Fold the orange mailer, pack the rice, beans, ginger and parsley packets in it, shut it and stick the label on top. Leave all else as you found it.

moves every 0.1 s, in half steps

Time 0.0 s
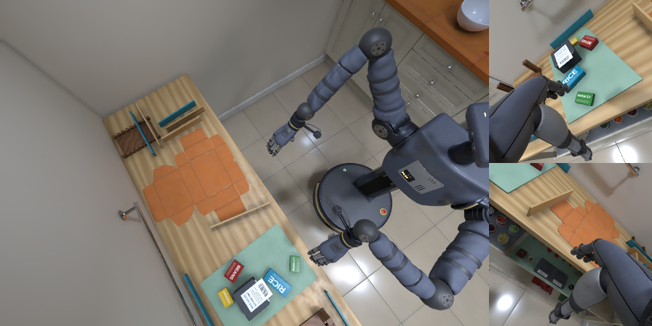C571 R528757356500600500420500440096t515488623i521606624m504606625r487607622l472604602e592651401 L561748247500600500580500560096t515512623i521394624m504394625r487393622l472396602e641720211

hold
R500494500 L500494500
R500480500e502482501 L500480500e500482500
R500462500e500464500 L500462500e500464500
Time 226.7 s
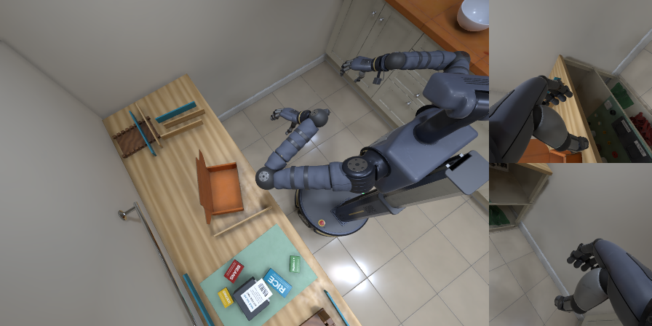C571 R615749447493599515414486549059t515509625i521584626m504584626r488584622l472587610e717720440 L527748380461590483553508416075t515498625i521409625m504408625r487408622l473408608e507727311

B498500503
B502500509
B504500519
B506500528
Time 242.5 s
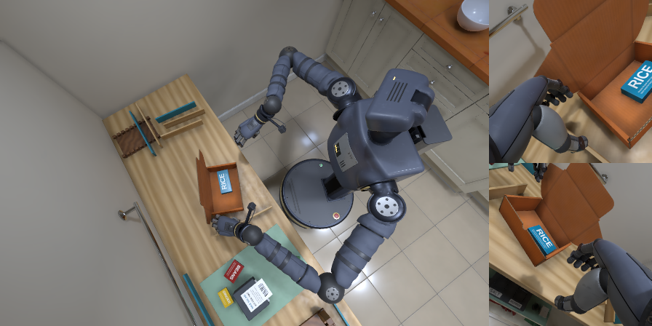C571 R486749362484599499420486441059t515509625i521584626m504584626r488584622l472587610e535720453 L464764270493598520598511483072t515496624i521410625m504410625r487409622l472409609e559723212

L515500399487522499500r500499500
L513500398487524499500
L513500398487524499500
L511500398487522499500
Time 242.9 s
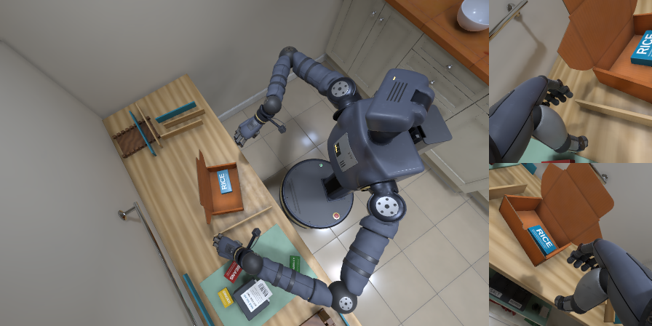C571 R486749362484599499420486441059t515509625i521584626m504584626r487584622l472587610e535720453 L468763247497599512594508466072t515496624i521410625m504410625r487409622l473410609e567719207

L509500397488522497500
L508502399488524497500e504488495
L508506405487522499500e499490497
L507522422489518500500e497498501
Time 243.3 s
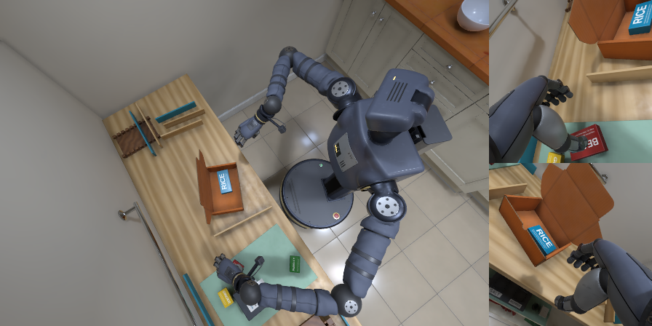C571 R486750362484599499420486441059t515509625i521584626m504584626r488584622l472587610e535720453 L470764225500600504587502450072t515496624i521410625m504410625r487409622l473410609e568717205

L505544441492514499500e497512507
L502572466496508500500e493526510
L501584487497504501500
L501558498
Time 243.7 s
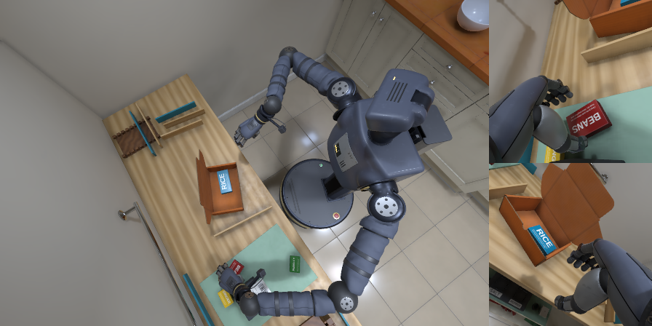C571 R486750362484599499420486441059t515509625i521584626m504584626r488584622l472587610e535720453 L471778216500600501583500444072t515496624i521410625m504410625r487409622l473410609e567722207

L500518500
hold
hold
L500500500
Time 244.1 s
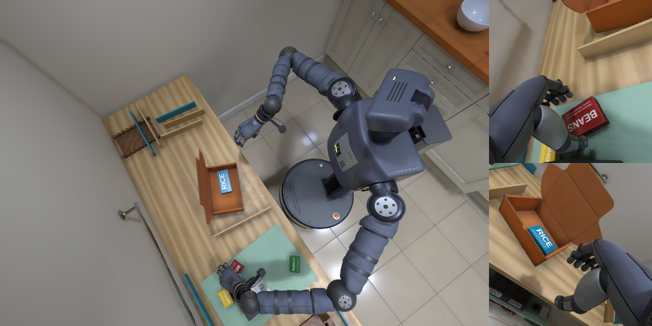C571 R486749362484599499420486441059t515509625i521584626m504584626r488584622l472587610e535720453 L471780216500600500583500444072t515496624i521410625m504410625r487409622l473410609e567723208

hold
L500510500
L502528501500498500500
L504540502
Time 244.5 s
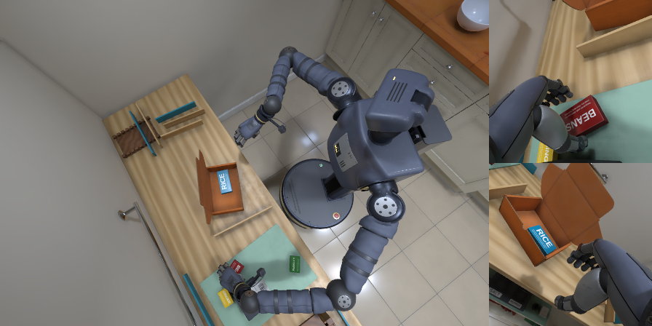C571 R486749362484599499420486441059t515509625i521584626m504584626r488584622l472587610e535720453 L471783216500600500583500445072t515496624i521410625m504410625r487409622l473410609e567724208

L502542501
L500534500t500496500i500502500m500501500r500504500l499500500
L500520500t500491500i499504500m500502500
L502510501t500496500i500501500m500501500l500499500
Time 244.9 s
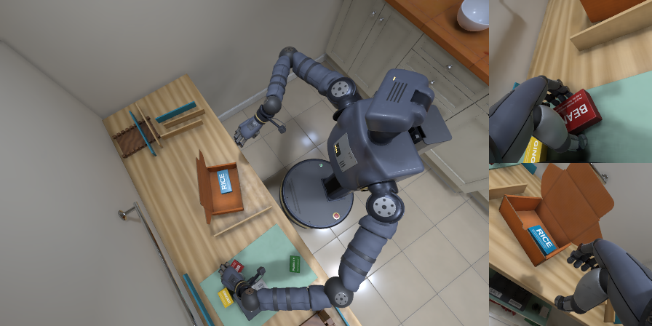C571 R486749361484599499420486441059t515509625i521584626m504584626r488584622l472587610e535720453 L471790216500600500583500445066t515493624i521412625m504410625r487412622l473412610e566728209

Lt500501500i500501500m500502500
L500500500
Lt500495500i500505500m500504500r500504500l500503500
Li500505500m500505500l500504500
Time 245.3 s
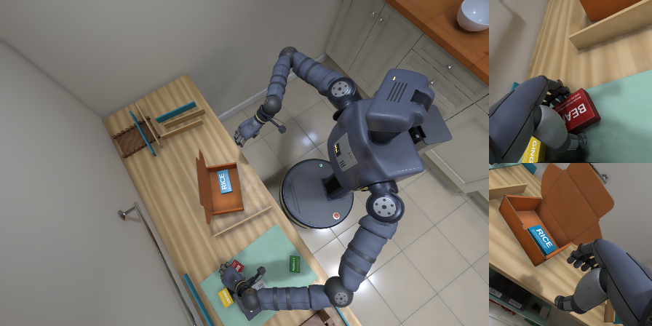C571 R486749362484599499420486441059t515509625i521584626m504584626r488584622l472587610e535720453 L471791217500600500583500445063t515492624i521414625m504413625r487413622l473411609e566728210

Lt500494500i500505500m500505500r500505500l500504500
Lt500495500i500505500m500505500r500505500l500504500
Li500505500m500505500r500505500l500505500
Lt500501500i500499500m500505500r500500499l500504500
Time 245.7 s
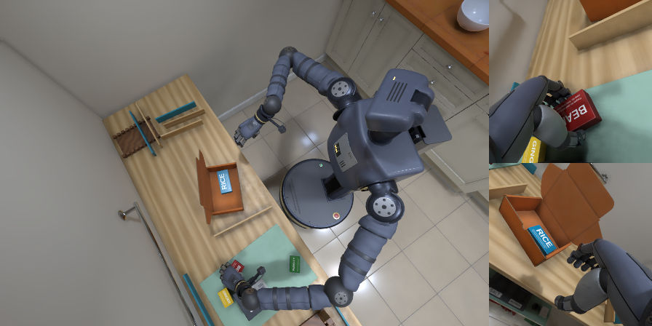C571 R486749362484599499420486441059t515509625i521584626m504584626r487584622l472587610e535720453 L471791217500600500583500445053t516487624i521419625m504418625r487419622l473418609e566728210

Lt500496500i500501500m500499500r500500499l500503500
Lt500491500i500503500m500499500r500501500
L500498500t500487499i500506500m500501500
L500488500l499500500
